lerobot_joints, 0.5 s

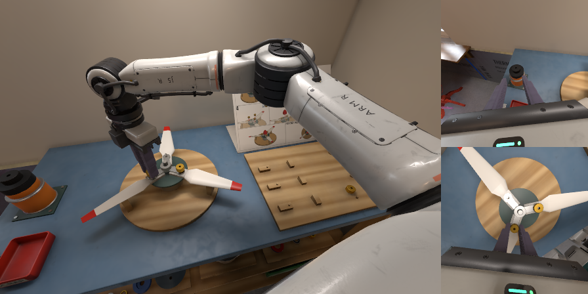R joints 100 8 -100 68 -78 86 124, 527 -16 109, 0 0 -100, -91 -42 0, 23. L joints 96 69 -85 127 -125 78 68, 542 304 225, 74 9 -67, 12 -99 0, 43. Torso joints 375. Base. Head -28 42. Camera 144 -39 491, 66 -35 -67, -47 -88 0
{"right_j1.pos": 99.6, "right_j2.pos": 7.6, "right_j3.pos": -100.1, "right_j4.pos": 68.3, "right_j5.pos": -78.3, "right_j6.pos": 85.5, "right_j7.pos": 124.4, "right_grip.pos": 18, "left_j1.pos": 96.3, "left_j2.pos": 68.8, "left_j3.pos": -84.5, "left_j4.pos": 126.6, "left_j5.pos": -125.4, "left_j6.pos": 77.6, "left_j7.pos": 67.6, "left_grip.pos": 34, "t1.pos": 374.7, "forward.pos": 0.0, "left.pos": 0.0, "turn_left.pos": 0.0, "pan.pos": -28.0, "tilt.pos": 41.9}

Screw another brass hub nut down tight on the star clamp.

{"right_j1.pos": 100.6, "right_j2.pos": 7.3, "right_j3.pos": -101.9, "right_j4.pos": 68.0, "right_j5.pos": -76.4, "right_j6.pos": 84.6, "right_j7.pos": 163.5, "right_grip.pos": 0, "left_j1.pos": 96.3, "left_j2.pos": 68.8, "left_j3.pos": -84.5, "left_j4.pos": 126.6, "left_j5.pos": -125.3, "left_j6.pos": 77.6, "left_j7.pos": 67.6, "left_grip.pos": 34, "t1.pos": 374.6, "forward.pos": 0.0, "left.pos": 0.0, "turn_left.pos": 0.0, "pan.pos": -28.0, "tilt.pos": 41.9}
